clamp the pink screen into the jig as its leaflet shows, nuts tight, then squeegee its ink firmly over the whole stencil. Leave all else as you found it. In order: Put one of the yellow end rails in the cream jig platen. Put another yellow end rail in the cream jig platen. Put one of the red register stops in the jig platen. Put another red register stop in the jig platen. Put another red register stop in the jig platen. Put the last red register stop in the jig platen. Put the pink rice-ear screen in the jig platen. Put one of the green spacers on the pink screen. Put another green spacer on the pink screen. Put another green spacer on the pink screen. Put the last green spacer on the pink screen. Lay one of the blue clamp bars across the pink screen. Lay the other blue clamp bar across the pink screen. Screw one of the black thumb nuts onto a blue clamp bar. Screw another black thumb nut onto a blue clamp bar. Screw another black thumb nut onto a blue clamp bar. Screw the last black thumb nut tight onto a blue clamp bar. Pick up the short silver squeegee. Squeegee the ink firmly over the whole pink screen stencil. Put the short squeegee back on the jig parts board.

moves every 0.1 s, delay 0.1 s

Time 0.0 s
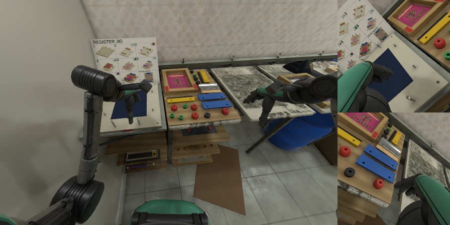C548 R581581324501600501504499600096t515488623i521606624m504606625r487607622l472604602e602585237 L463582331499600500496500400096t515512623i521394624m504394625r487393622l472396602e434599262 E501539

hold
B502498500
B506494500
B511487499
B517480499
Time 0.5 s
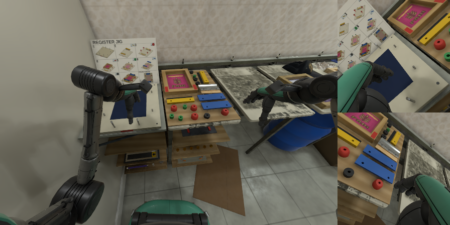C548 R581580324501600501504499600096t515488623i521606624m504606625r487607622l472604602e602585237 L463582332500600501496501400096t515512623i521394624m504394625r487393622l472396602e434599262 E501539

B523473498
B529467498
B533462498
L501500501 B537458498
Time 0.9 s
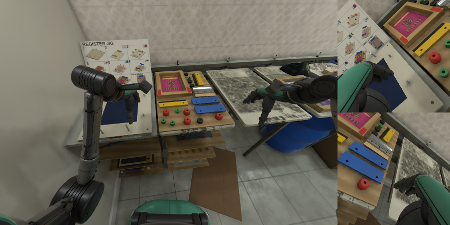C548 R581580324501600501504499600096t515488623i521606624m504606625r487607622l472604602e600585236 L463582332500600501496501400096t515512623i521394624m504394625r487393622l472396602e432599260 E501539

B540455498
B542452497
B544449497
B545448497
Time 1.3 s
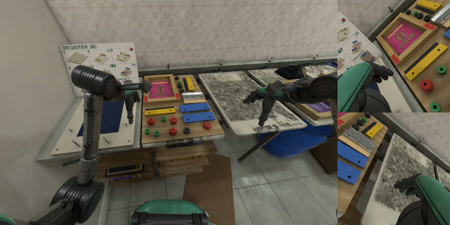C548 R581581324501600501504499600096t515488623i521606624m504606625r487607622l472604602e599585235 L463582331499600500496500400096t515512623i521394624m504394625r487393622l472396602e431599259 E501539

B549449501
B549450501
B545450496
B541452496
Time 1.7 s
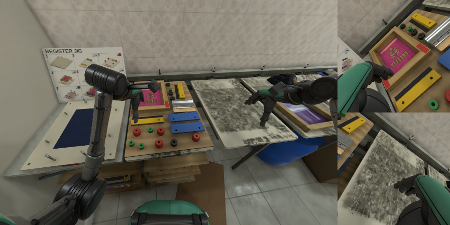C547 R588581327501600501504499600096t515488623i521606624m504606625r487607622l472604602e607586238 L469583334500600501496501400096t515512623i521394624m504394625r487393622l472396602e441599265 E501539

B536456496
B531462497
B526467497
B523473498
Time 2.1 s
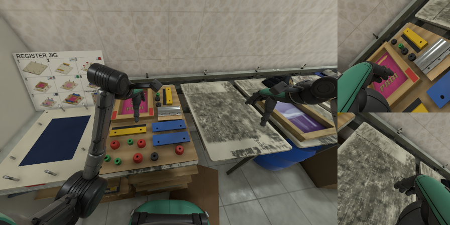C547 R588581328501600501504499600096t515488623i521606624m504606625r487607622l472604602e607587239 L470582335499600501496501400096t515512623i521394624m504394625r487393622l472396602e442599267 E501539

B519478498
B514485499
B507491500
hold
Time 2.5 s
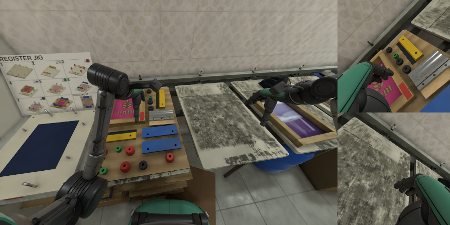C547 R588582327500600501504499600096t515488623i521606624m504606625r487607622l472604602e607586239 L469583334499600501496501400096t515512623i521394624m504394625r487393622l472396602e442599267 E501539

hold
hold
hold
hold
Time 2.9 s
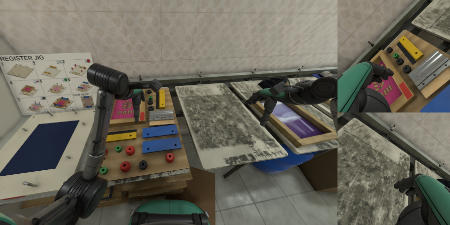C547 R588581328501600501504499600096t515488623i521606624m504606625r487607622l472604602e609587240 L470582335499600501496501400096t515512623i521394624m504394625r487393622l472396602e443599268 E501539

hold
hold
hold
R502502501500500500500 L502501501500500500500 E509500
E532498
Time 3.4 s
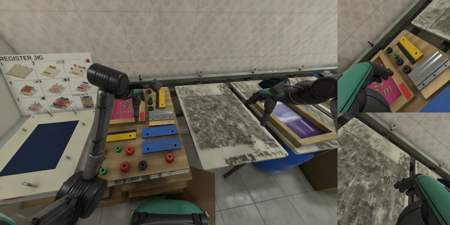C547 R588581328501600501504499600096t515488623i521606624m504606625r487607622l472604602e609587240 L470583335499600501496501400096t515512623i521394624m504394625r487393622l472396602e443599268 E501539

E564497
E591496
E601495
E588496
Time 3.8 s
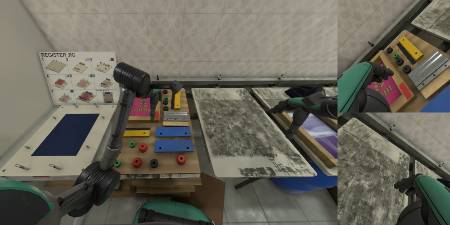C547 R605581308501600501523499597096t515488623i521606624m504606625r487607622l472604602e608587218 L490582337499600501477501403096t515512623i521394624m504394625r487393622l472396602e451599277 E512539

E557497
hold
hold
hold
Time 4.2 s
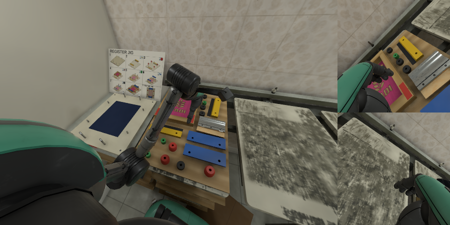C545 R623582272501600501551499586096t515488623i521606624m504606625r487607622l472604602e600587185 L522583334499600502449501414096t515512623i521394624m504394625r487393622l472396602e467599288 E529538

hold
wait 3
Li499500500m500508500r500502501
Li497500500m500530494r500525500l501510505
Li495500500m501553474r501555484l504540505
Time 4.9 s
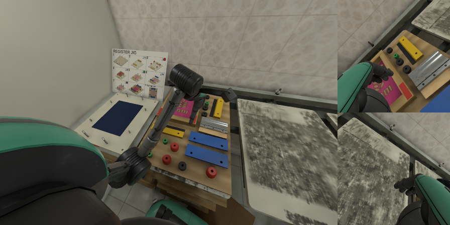C545 R624582271501600501552499586096t515488623i521606624m504606625r487607622l472604602e600587184 L523583334500600502448501414096t515512623i520394624m504399625r487395622l472396602e468599288 E530538

Li495500500m502550454r502559458l507562483
Lm502529458r502537446l506551456
Lm501509476r501512463l503523457
Ll500502475
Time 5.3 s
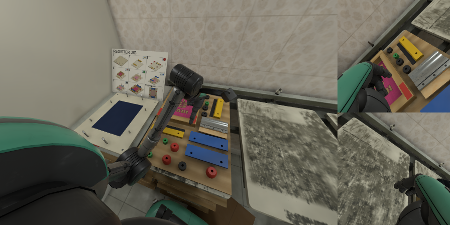C545 R624582271501600501552499586096t515488623i521606624m504606625r487607622l472604602e600587184 L523583334500600502448501414072t515512623i515395624m506456579r489460574l479462575e468599288 E530538

Lm500500498r500499497l500499494
Lm500500499r501500499l501500498
Ll501500498
Lr500500499
hold
hold
Ll500500499
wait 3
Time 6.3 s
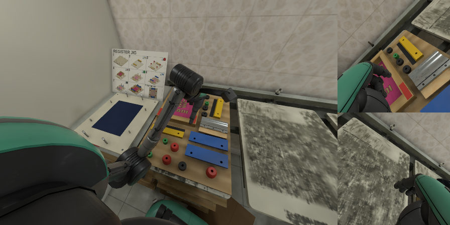C545 R624582271501600501552499586096t515488623i521606624m504606625r487607622l472604602e600587184 L523583334500600502448501414072t515512623i515395624m506457574r490460566l479461560e468599288 E530538

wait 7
L501501504500506500500t500498501i500508502e479502502
L500501507500513500500t500493502i500513502e470500507
R502502501 L500502513500523500500t500488501i500516497e469499508
L501503518500532500500t500487501i500512494
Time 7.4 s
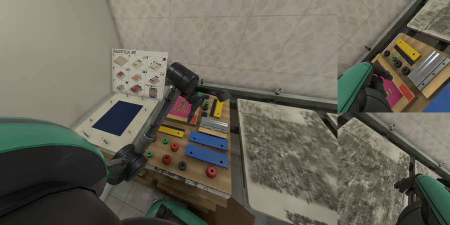C545 R624582271501600501552499586096t515488623i521606624m504606625r487607622l472604602e600587184 L523583335499600502439501421062t515508624i515405626m506457574r490460566l479461560e465599291 E530538

L502504523499539500500i500510487
L502504525499543499500i501510486e470488519
L501505526499545499500t500498497i500503492e462480527
L499505528499545499500t500495492i500503495e465474530
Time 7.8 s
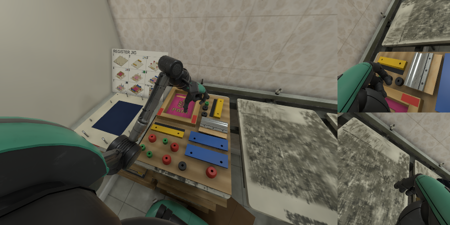C545 R624582270501600501552499586096t515488623i521606624m504606625r487607622l472604602e599587184 L523584344500600502406500465043t515497625i516422610m506457574r490460566l479461560e459595298 E530538

L499505530499544499500t500490485i500501498e473470530
L499505530499544499500t501490484e480466529
L497506528499545499500t501493496i501503499e482461529
L493507526499545499500t500492503i501510497m500500497r500500498l500499498e484456528
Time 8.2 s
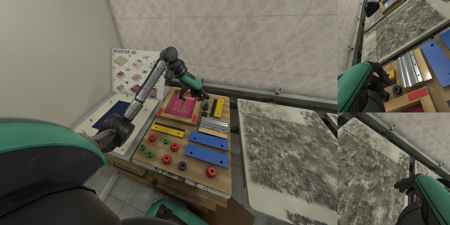C545 R624582270501600501552499586096t515488623i521606624m504606625r487607622l472604602e600587184 L521585355500600501403500526030t516485609i516423608m506457574r490460566l479461560e454581313 E530538

L489508520499544499500t500499497i500499500m501500500r500500501l500499500e486456524
L486508514499544499500t499497496i500502500m500500499r500500499l500500499e489460518
L481509504499544500500t500503495i499495501m500500501r500500501l500500501e486467512
L476509494500544500500t500502498e478474508
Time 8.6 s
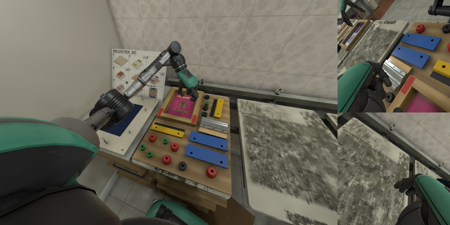C545 R624582270501600501552499586096t515488623i521606624m504606625r487607622l472604602e600587184 L516588362501600500437500578024t516481608i516426607m506457573r490460565l478461559e456562323 E530538

L471509482500544500500m500500501e464481503
L466509471500544500500e450480500
L462510459499543501500e439479496
L460511453498541501500e436479491
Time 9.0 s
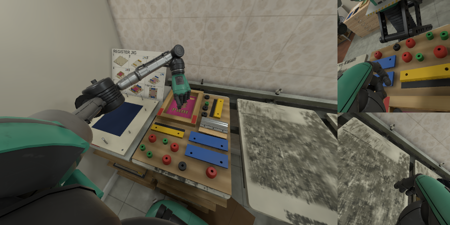C545 R624582270501600501552499586096t515488623i521606624m504606625r487607622l472604602e600587184 L503590354501600501493499600028t516483607i516424607m506457574r490460566l478461559e451552326 E530538

L467521457498533501500e443483489
L477530468499524501500e454490488
L488536482499513501500e467500489
L497536493e478506491
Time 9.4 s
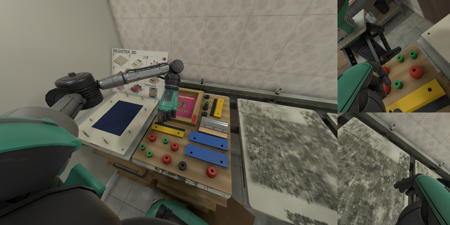C545 R624581270501600501552499586096t515488623i521606624m504606625r487607622l472604602e600587184 L490598338500600501535499594028t516483607i516423607m506457574r490460566l478461560e436546325 E530538

L501535499e482507492
L502531501
L502519501
hold
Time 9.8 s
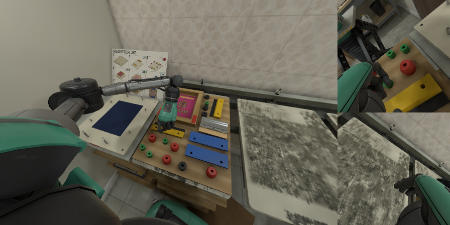C545 R624582270501600501552499586096t515488623i521606624m504606625r487607622l472604602e600587184 L489611338500600500536500593028t516483607i516423607m506457574r490460566l478461560e436550324 E530538

hold
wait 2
L502502502
L503503503
L504503503
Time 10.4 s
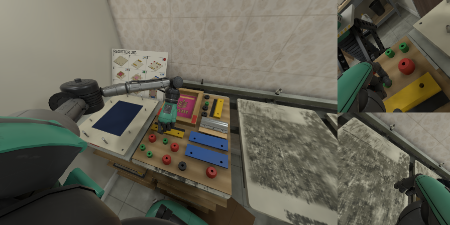C545 R624582270501600501552499586096t515488623i521606624m504606625r487607622l472604602e600587184 L489612338500600500536500593028t516483607i516423607m506457574r490460566l478461560e436550324 E530538

hold
hold
hold
L502506501
L502513501499499500500
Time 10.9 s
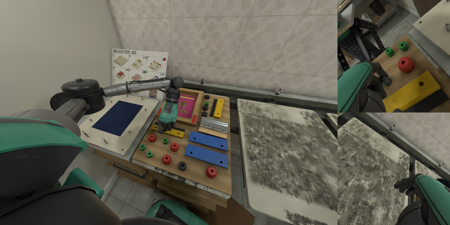C545 R624582270501600501552499586096t515488623i521606624m504606625r487607622l472604602e600587184 L489612338500600500536500593028t516483607i516423607m506457574r490460566l478461560e436551325 E530538

L502518501
L502519501500499500500
L502518502
L501517501
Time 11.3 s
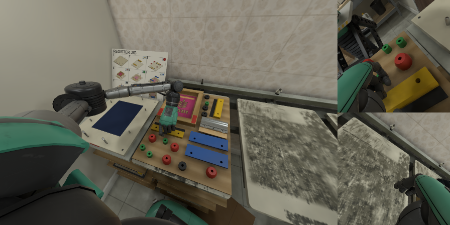C545 R624582270501600501552499586096t515488623i521606624m504606625r487607622l472604602e600587184 L490618338500600500535500594028t516483607i516423607m506457574r490460566l478461560e437553324 E530538

L501513501
L501509501499500500500
L501506501
L501505501
